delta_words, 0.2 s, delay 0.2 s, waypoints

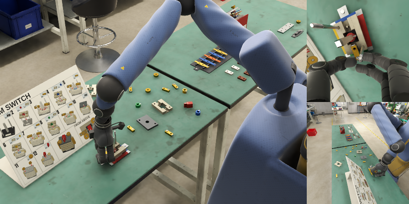R -200 1203 1200, -11 99 9, 39 12 -91, 1, tips 0 -14 159, 15 14 161, -15 5 157. Base. Camera 1236, 0 62 79, 100 0 0

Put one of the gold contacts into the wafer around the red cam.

R right 2 down 4 near 1 tipnear 1 tipright 1 close 1t500506497i500491496m500500500 B500500500
